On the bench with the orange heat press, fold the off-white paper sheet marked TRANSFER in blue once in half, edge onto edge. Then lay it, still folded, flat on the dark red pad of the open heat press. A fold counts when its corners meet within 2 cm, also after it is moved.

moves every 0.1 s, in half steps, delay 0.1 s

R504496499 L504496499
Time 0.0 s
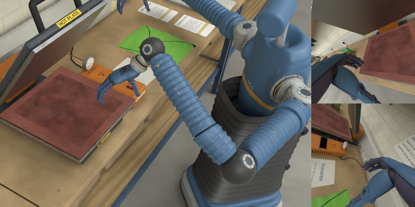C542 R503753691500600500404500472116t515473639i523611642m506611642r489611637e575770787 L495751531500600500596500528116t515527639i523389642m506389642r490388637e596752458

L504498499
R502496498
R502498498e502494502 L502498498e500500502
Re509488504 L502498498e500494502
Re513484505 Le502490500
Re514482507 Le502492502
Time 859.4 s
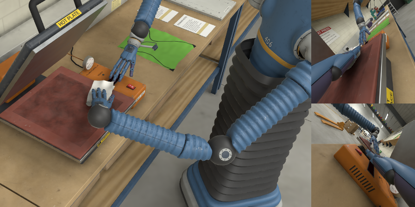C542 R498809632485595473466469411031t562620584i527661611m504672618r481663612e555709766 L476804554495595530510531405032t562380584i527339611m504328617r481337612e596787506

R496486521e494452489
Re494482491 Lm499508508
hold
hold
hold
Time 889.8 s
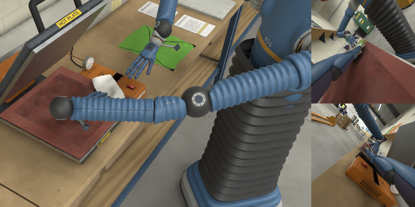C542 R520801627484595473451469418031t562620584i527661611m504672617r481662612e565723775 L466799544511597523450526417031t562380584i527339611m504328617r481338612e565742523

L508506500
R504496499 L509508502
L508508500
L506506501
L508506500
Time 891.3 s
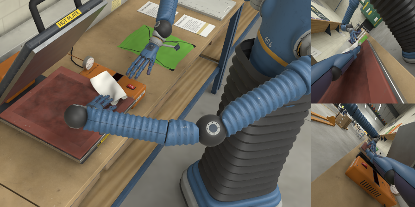C542 R521801627484595473451469418031t562620584i527661611m504672617r481663612e565723775 L474804543507597525467526409033t562380584i527339610m505326616r481338612e580757501

L527500503498486502500i501501501m500505505
L527500503498486500500
L526502505498488500500m500505505
L524500505498488500500i501501501m500505506
L524500505498488500500
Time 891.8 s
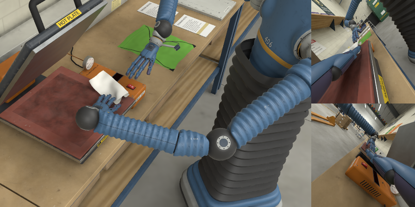C542 R521801627484595473452469418031t562620584i527661611m504672617r481662612e565723775 L480803544503596526480526406032t562380584i527339611m504327617r481338612e591765490

L526500505498488500500
L524500505498488502500
L526502505496488501500m499505505
L524502507496488501500
L524500507498490500500i501500500
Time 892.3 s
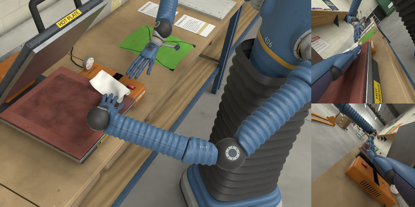C542 R521801627484595473451469418031t562620584i527661611m504672617r481662612e565723775 L485803545500596526490526404031t562380584i527340611m504327617r481338612e597769485

L517502505498494500500
hold
Li501500500
hold
R500494498 Lm501504505
R494476499 Li500499500
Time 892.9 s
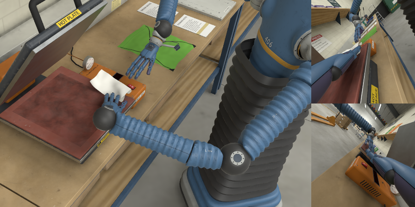C542 R520801627484595473451469418031t562620584i527661611m504672617r481662612e565723775 L487803547499596527494527404031t562380584i527340611m504328618r481338612e601771482

R485458499e491466496
R474452493e486466491
R466460485e477474480
R458476474 Li500501500
R452490465
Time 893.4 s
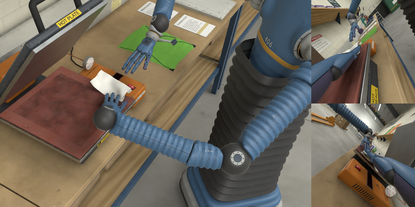C542 R514792625484595473451469418031t562620584i527661611m504672617r481662612e561716772 L487803547499596527494527404032t562380584i527339611m504327617r481338612e601771482

R447496462
R447496460 Lm500505505
R451498463
R460504467
R475514477
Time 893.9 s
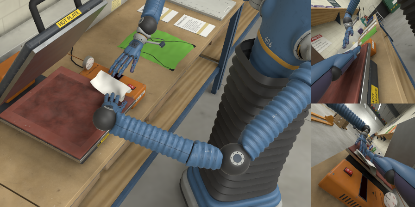C542 R500793615484595473451469418031t562620584i527661611m504672617r481662612e551715761 L487803547499596527494527404032t562380584i527339611m504328617r481338612e601771482

R489522486
R496524493
R501520494
R501518496
R502514498 Lm500505506
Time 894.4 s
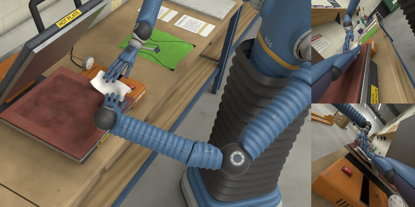C542 R497798613484595473451469418031t562620584i527661611m504672617r481662612e549719759 L487803547499596527494527404032t562380584i527339611m504328617r481338612e601771482

R502512498
R502510498
R502510500
R504510499
R504510499 Lm501506506
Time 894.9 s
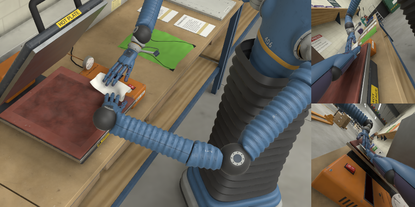C542 R496803613484595473452469418031t562620584i527661611m504672617r481663612e549722758 L487803547499596527494527404032t562380584i527339611m504328617r481338612e601771482

R504510499
hold
hold
R502498498i499499501 Li500500501
hold
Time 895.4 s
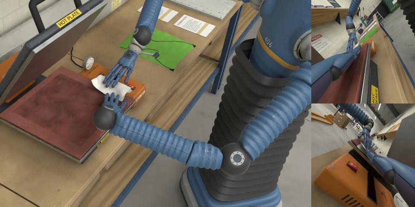C542 R496805613484595473452468418031t562620584i527661611m504673617r481663611e549723758 L487803547499596527494527404032t562380584i527339611m504328618r481338612e601771482

Rm500499501
Rr501499501 L502496498
L502492498i500501501
L504488497m500505505
Rm500499502r500500501 L504488497
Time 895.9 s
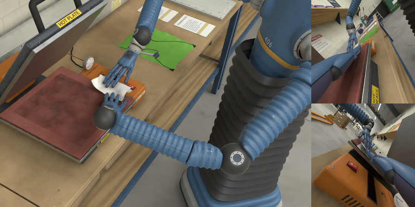C542 R496805612484595473452468418031t562620584i527661611m505673617r482663612e549723758 L487802547499596526494526404031t562380584i527339612m505330619r481338612e601770482

Rm499499502 L504486499m500502502
Ri501500500 L502486500i500500499m500500501
L502486500m500499499
L502486500m500497497
Rm500498502r500500499 L504486499m500497496
